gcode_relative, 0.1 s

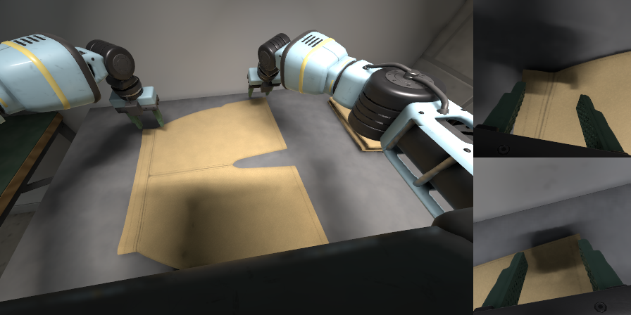R 786 -188 848, 46 1 -89, 0 -100 -1, 60. L 665 210 850, 8 0 -100, 0 -100 0, 60. Base. Head -9 54. Camera 205 -11 1241, 58 -9 -81, -15 -99 0

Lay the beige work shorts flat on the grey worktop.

T1 G91 G1 X0.2 Y0.3 Z-0.6
T2 G91 G1 X0.4 Y0.0 Z-0.8
